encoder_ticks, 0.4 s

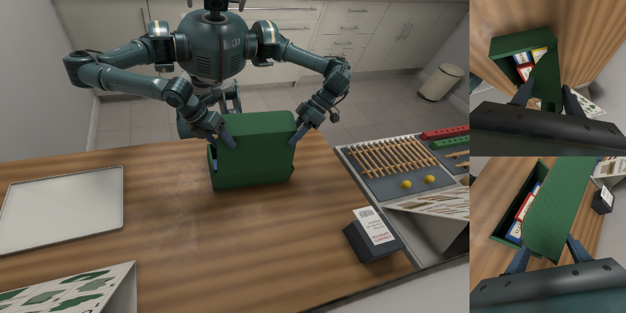R joints 104 44 -93 101 -70 59 -78, 504 -74 187, 22 56 -80, 67 51 54, 68. L joints 84 51 -67 97 104 -76 -70, 514 157 180, 20 -56 -81, 86 -29 41, 55. Torso joints 243. Base. Camera 957 -220 712, -59 25 -77, 27 96 10
3231,2549,990,3195,1247,2715,1165,68,3001,2632,1285,3154,3228,1189,1257,55,243,0,0,2048

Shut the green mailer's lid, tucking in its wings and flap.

3239,2593,963,3301,1147,2654,1253,64,2962,2678,1289,3227,3197,1247,1228,52,243,0,0,2048
